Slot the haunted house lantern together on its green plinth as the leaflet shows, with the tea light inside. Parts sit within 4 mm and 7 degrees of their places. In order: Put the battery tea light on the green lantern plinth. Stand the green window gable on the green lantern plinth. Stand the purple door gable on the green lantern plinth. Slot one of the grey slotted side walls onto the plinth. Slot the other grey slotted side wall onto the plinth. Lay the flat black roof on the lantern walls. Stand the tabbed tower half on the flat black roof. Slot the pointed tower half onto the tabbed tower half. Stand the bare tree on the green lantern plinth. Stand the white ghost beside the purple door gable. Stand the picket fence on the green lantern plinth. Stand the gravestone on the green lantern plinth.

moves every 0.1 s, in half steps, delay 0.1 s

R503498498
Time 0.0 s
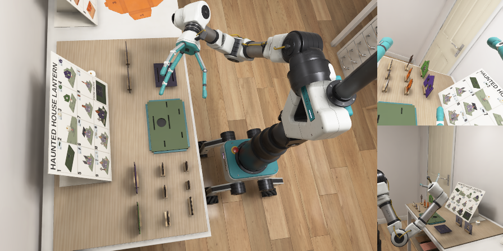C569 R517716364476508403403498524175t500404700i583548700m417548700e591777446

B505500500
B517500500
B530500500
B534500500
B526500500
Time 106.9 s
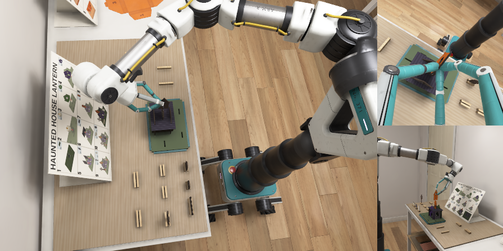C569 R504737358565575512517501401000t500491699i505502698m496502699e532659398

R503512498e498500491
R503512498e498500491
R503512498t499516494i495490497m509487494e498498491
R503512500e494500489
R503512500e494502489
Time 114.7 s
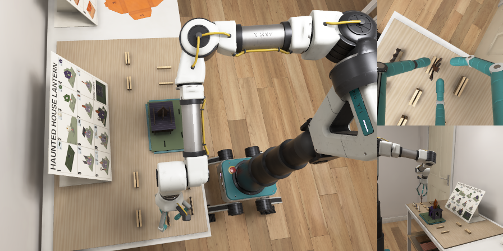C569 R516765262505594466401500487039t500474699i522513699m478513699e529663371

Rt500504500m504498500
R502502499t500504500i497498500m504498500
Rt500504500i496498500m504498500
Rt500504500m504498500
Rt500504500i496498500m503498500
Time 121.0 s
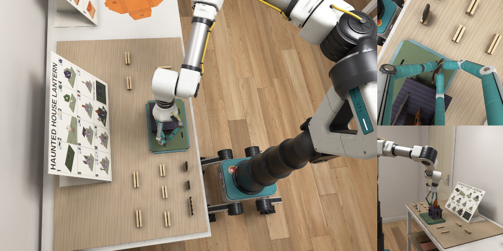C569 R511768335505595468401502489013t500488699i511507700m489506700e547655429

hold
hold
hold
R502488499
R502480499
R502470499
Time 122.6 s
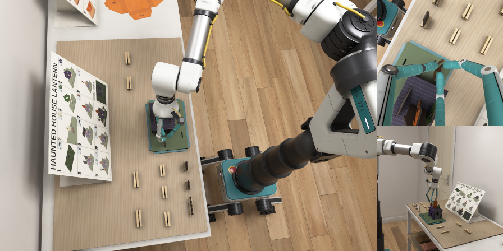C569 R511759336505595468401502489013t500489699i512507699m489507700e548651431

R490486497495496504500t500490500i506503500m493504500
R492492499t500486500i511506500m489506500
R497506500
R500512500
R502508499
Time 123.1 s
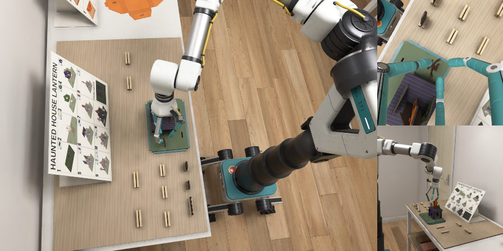C569 R510758335505594466401500488036t500475700i521512699m479512700e549651431

hold
hold
R503514498t500503500i498499500m503499500
R502528499t500505500i496497500m505497500
R502536499501500502500t500505500
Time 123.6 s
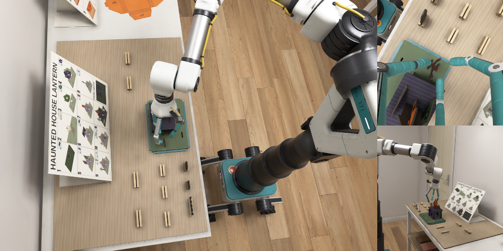C569 R510761335505594466401500488036t500476700i522513699m479512700e549652431

R500532497t500505500i496498500m504497500
R503522498t500505500i496498500m505497500
R503514498t500505500i496498500
Rt500505500i496498500m505498500
Rt500505500i496498500m505498500
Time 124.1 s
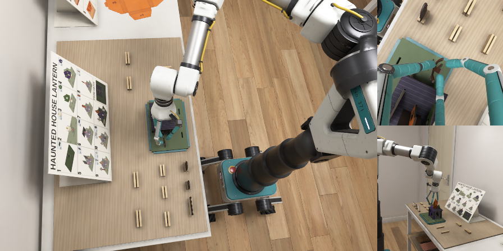C569 R509767335504594466401500488020t500484700i515509699m486508700e548655429

Rt500505500i496498500m505497500
Rt500505500i496498500m504497500
Rt500505500i496498500m504497500
Rt500505500i496497500m505497500
Rt500500499i496497500m500499500
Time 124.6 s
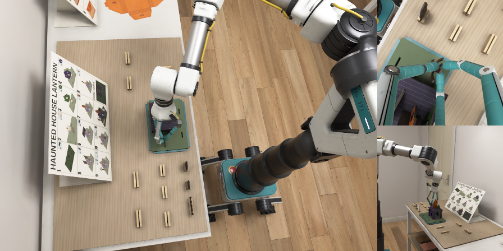C569 R509767335504594466401500488006t500491700i509506700m493505700e548655429

Ri496497500
Rt500500499i495497499m499500499
Ri498499499m503498499
Rt500507498i493495496m509494496
Rt500512496i487492494m515491494
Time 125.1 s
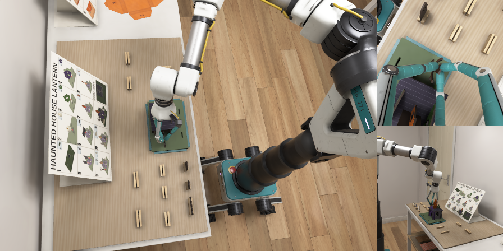C569 R509767335504594466401500488003t500490699i505504699m494504699e548655429

R506500498499500506500t500514495i484490492m518490492
R512500499499500508500m517490492
R514500499498500511500
R516498498498500511500
R510498497500500510500e511502512
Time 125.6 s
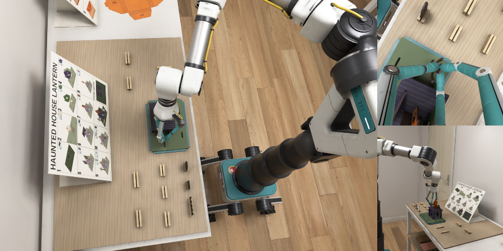C569 R510767335500594466401495488000t500492699i504503699m496503699e549656431

Re505496506
hold
hold
hold
Rt500497500i506502501m495503501
Rt500495500
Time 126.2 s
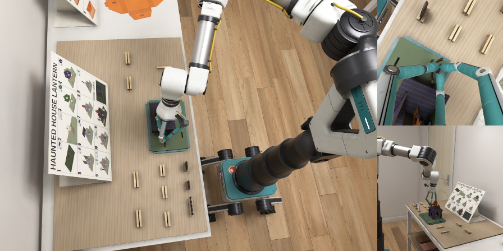C569 R511767335497594466401492488000t500492699i504503699m496503699e550656432

Rm495502500
Ri506503500m495502500
Rt500501500i503502500
hold
hold
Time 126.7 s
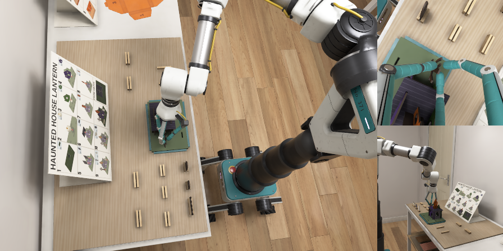C569 R511767335497594466401492488014t500487699i512507699m489506699e550656432

Rt500501501i499500500
hold
hold
hold
hold
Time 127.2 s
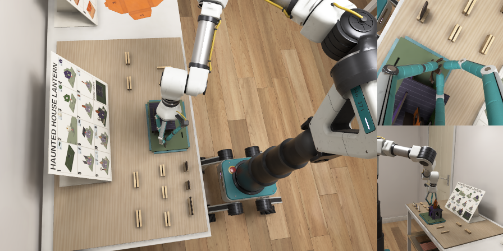C569 R511767335497594466401492488012t500489700i511507699m488507699e550656432

R503490498
R502480499
R502470499
R502466499m501500500
R503462498
R503462498
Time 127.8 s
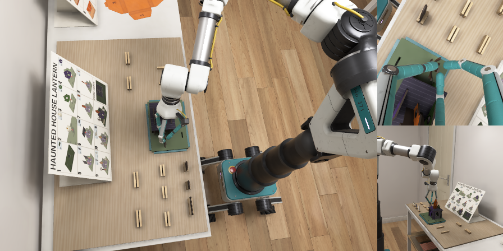C569 R511763335496594465401492488012t500489700i511507699m488507699e551654433

R503472498
hold
hold
hold
R517480485496500498500t500496500i502501500m498501500
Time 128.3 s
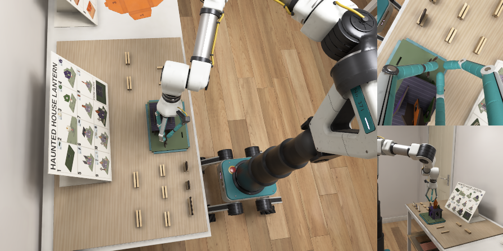C569 R511759335496594465401492488012t500489700i511507699m489507699e552652434

R533466468492500496500t500490500i506503500m493503500
R562470442484500492500t500486500i511506500m489506500
R584490421477498489500t500486500i512507500m488507500e503520500
R593522414472498486500i509505500e501540494
R586546422471498487500e501552492
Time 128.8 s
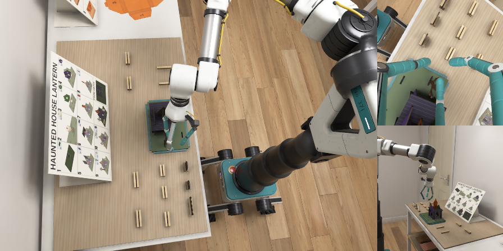C569 R521755325501590457401495488041t500473700i523513699m477513699e552653435

R565566443474500489500
R543572464481500491500
R523566481488500497500
R512550489493498498500
R506530495
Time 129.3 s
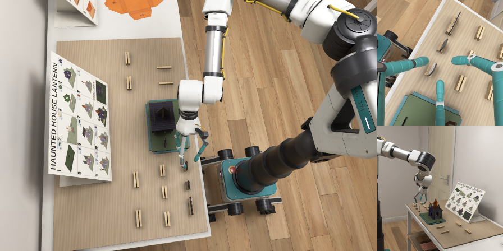C569 R533768315507582444401500488046t500471700i526515699m475515699e552664432

hold
hold
hold
R503518498t500504500i498499500m502499500
R503536498500502503500t500506500i496498500m504498500
R503546498t500506500
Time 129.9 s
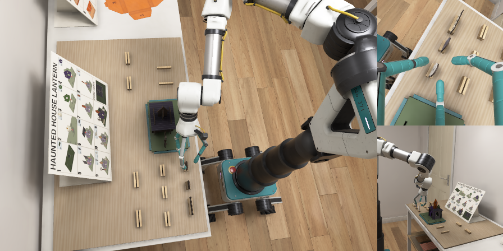C569 R533771314508582443401501487046t500471700i526515699m475515699e552667431

R502538499t500506500i496498500m504498500
R502522499t500506500i496498500m504497500
R502510499500500500500t500506500i496498500m504497500
Rt500506500i496498500m504498500
Rt500506500i496498500m504498500
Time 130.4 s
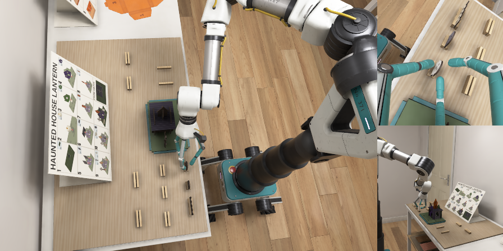C569 R533779314507582443401500488028t500482700i519511699m481511699e552672430

Rt500506500i496497500m504498500
Rt500506500i496497500m504498500
Rt500506500i496497500m504498500
Rt500506500i496498500m504498500
Rt500506499i496498500m504498500
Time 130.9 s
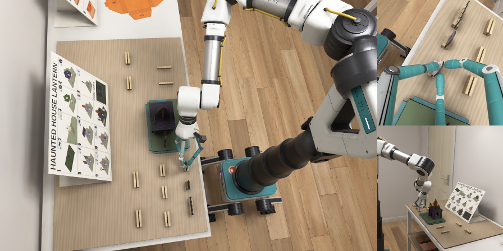C569 R533779314507582443401500488012t500492700i513507699m488508699e552672430

Rt500500499i496497500m504497500
Ri496497500m499499500
Ri496496500
Ri495497500
Ri499498499m501499499
